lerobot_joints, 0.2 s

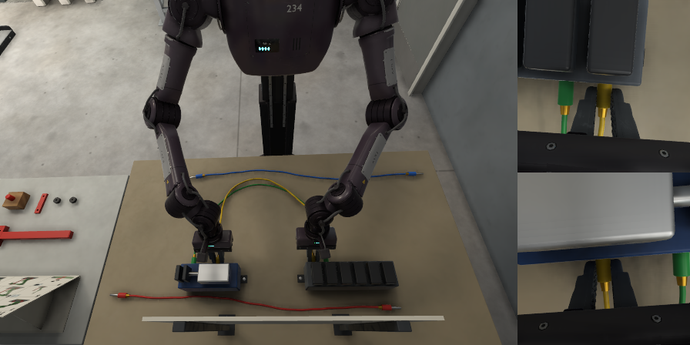R joints 33 28 -38 70 -51 -50 80, 598 -211 50, 35 0 -94, 1 -100 0, 14. L joints 38 17 -49 67 -46 -57 88, 596 89 51, 37 0 -93, 0 -100 0, 14. Torso joints 892. Base. Camera 789 -27 922, -50 -5 -86, 0 100 -6
{"right_j1.pos": 32.9, "right_j2.pos": 28.3, "right_j3.pos": -38.3, "right_j4.pos": 70.4, "right_j5.pos": -50.7, "right_j6.pos": -50.4, "right_j7.pos": 80.3, "right_grip.pos": 13, "left_j1.pos": 37.8, "left_j2.pos": 17.0, "left_j3.pos": -48.7, "left_j4.pos": 67.3, "left_j5.pos": -46.1, "left_j6.pos": -56.7, "left_j7.pos": 87.5, "left_grip.pos": 13, "t1.pos": 891.8, "forward.pos": 0.0, "left.pos": 0.0, "turn_left.pos": 0.0}

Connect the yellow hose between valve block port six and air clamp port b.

{"right_j1.pos": 31.4, "right_j2.pos": 29.6, "right_j3.pos": -38.2, "right_j4.pos": 73.1, "right_j5.pos": -49.7, "right_j6.pos": -50.1, "right_j7.pos": 80.7, "right_grip.pos": 0, "left_j1.pos": 37.0, "left_j2.pos": 18.0, "left_j3.pos": -49.3, "left_j4.pos": 69.5, "left_j5.pos": -45.0, "left_j6.pos": -56.7, "left_j7.pos": 87.6, "left_grip.pos": 0, "t1.pos": 891.9, "forward.pos": 0.6, "left.pos": 0.0, "turn_left.pos": 0.0}
